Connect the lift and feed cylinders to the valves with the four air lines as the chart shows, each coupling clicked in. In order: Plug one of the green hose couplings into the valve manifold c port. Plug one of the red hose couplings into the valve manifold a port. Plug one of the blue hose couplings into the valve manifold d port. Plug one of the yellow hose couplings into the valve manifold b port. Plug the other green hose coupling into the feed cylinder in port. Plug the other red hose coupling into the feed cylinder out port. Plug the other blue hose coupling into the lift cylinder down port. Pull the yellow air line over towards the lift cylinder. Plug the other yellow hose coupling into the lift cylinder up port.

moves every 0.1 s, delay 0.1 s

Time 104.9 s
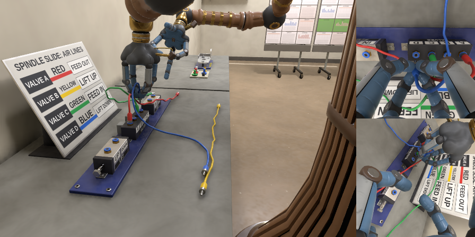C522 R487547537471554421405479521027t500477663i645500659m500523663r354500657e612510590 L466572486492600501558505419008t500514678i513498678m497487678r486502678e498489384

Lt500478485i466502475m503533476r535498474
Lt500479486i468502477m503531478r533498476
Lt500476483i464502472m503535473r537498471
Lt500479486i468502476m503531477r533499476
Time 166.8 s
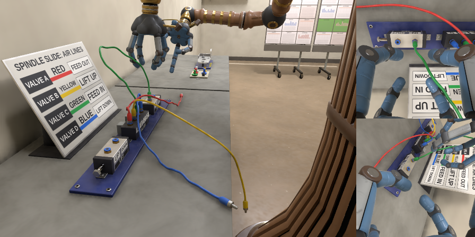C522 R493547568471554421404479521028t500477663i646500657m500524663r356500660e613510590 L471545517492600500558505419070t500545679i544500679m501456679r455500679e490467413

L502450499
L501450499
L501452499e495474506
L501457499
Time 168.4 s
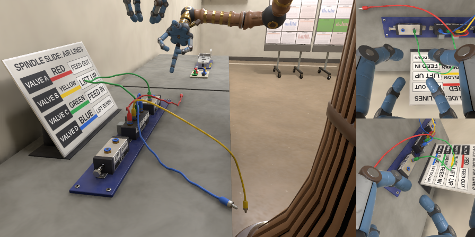C522 R493547568471554421404479521028t500477663i646500657m500524663r356500660e613510590 L471509517492600500558504419070t500545679i544500679m501456679r455500679e486451413

hold
hold
R502499500502500500500t500503500m500498500r498500498 Lt500497500i497500500m499503500r503500500
R503500501505500500500t500502498i499500501m500497498 Lt500496499i494500499m499505499r505500499
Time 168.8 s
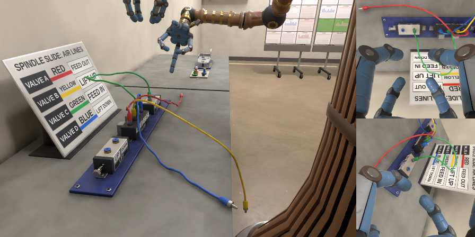C522 R493547568471554421404479521028t500477663i646500657m500524663r356500660e613510591 L471509517492600500558504419070t500545679i544500679m500456679r455500679e486451413

R504502502509500498500t500508495i497500503m500489493r501500500 Lt500485494i479500492m500520492r520500492
R505504503512500497500t500501499i500499500m500499499r497500497 Lt500499500i498500500m500501500r501500500
R506504504515500497500t500505497i498500502m500493496r498500499e502486512 Lt500491497i487500495m500513495r513500495
R507505505516499496500t500497503i501500499m500503504r494500495e502484514 Lt500505503i509500504m500492504r492500504
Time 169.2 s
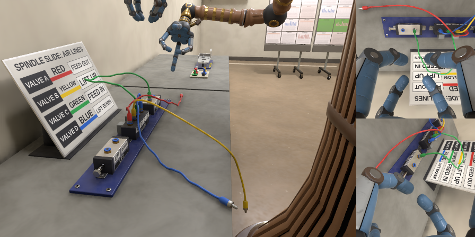C522 R495549570473566430404479517017t500482660i645500659m500518659r360500663e616506594 L471509517492600500558504419051t500537677i533500676m500466676r466500676e486451413

R508505505517499496500t500501500i499500500m500498500r497500497e501484513
R508506505518500496500t500497503i501500499m500504504r497500497
R508506505518500496500i503500497
R507506504517499495500
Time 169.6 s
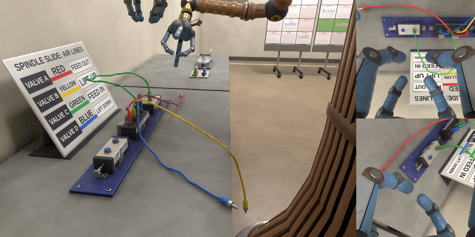C522 R498552573478583449403481512018t500481662i642500661m500518661r355500659e618500598 L471509517492600500558504419059t500539679i539500679m500461678r461500679e486451413

R507505504517499495500 L503500498501501500500
R507506505517500496500 L505501497504502499500
R508506505518500496500i504500496e493485510 L509504496507502498500
R508506503518499496500e490485510 L513506495510503497500
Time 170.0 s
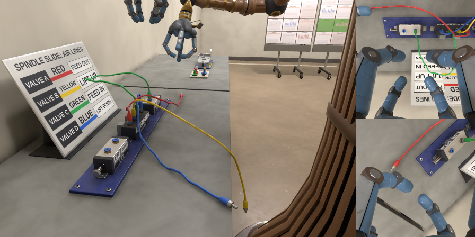C522 R500556577483594469401485507021t500480663i643500660m500520663r354500658e617496601 L472509517493600502557506418060t500540679i540500679m500461679r460500679e486452412

R507508503517499496500e488488508 L516507494513505497500
R506512503515500495500i505500496 L517508494515505496500e502526467
R505520504511500495500 L518509494515505495500
R503529502508499495500i503500497 L518510494515506495500
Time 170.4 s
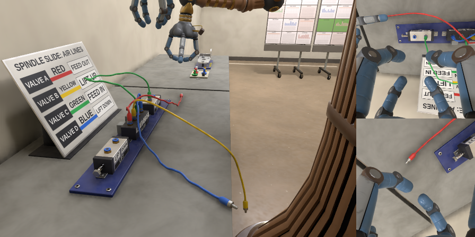C522 R503560579490599494401490503021t500480663i643500660m500520663r354500658e613491605 L478512516498598520553518417060t500540679i540500679m500461679r460500679e486462399

R502538501504500495500 L518510495516506496500
R501543499501500495500 L519509495516505496500
R501542499500500496500e486511491 L519509494516505495500
R501537499e489510492 L518509494515505495500
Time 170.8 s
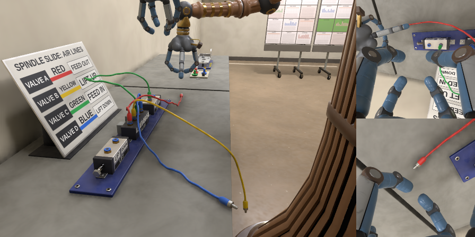C522 R504579581498600500400498502021t500480663i646500657m500520663r354500658e606496601 L488517515507589545547536419060t500540679i540500679m500461679r460500679e494482381

R501530499 L516508495514505496500
R501524499501500500500 L514507496512504497500
R501516500 L511505497508503498500
R501510499 L507503498505502498500
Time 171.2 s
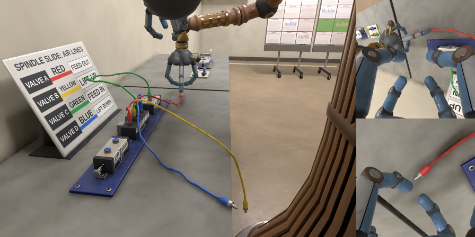C522 R504592581500600500400500502021t500480663i646500657m500520663r354500658e605500598 L494520514515578560544549425060t500540679i540500679m500461679r460500679e502494372

R501504499
L501500498
hold
L501499498
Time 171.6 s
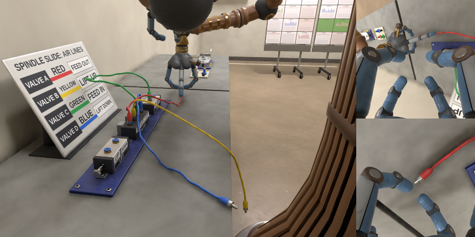C522 R504594581500600501400500502021t500480663i646500657m500520663r354500658e605500598 L495521514517576562544551426060t500540679i540500679m500461679r460500679e503496371

R501499498
R501502498
R500506497499501500500
R500509496
R500512495500501500500
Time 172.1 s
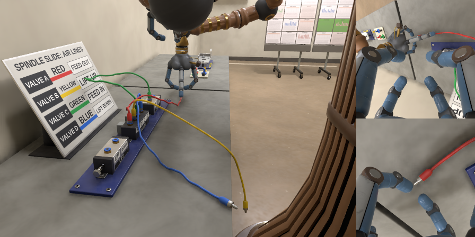C522 R504596580500600500400500503021t500480663i646500657m500520663r354500658e605502597 L495521514517577562544551426060t500540679i540500679m500461679r460500679e503496371

R501512496
R501509498
R501506499
R501504499
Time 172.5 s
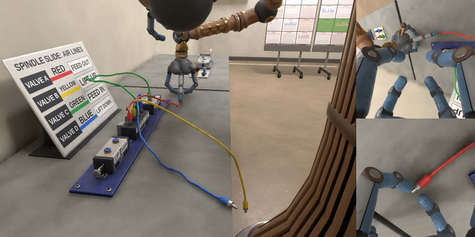C522 R504601579500600500400500504021t500480663i646500657m500520663r354500658e604504595 L495521514517577562544551426060t500540679i540500679m500461679r460500679e503496371

R501502499
hold
Ri499500501
hold
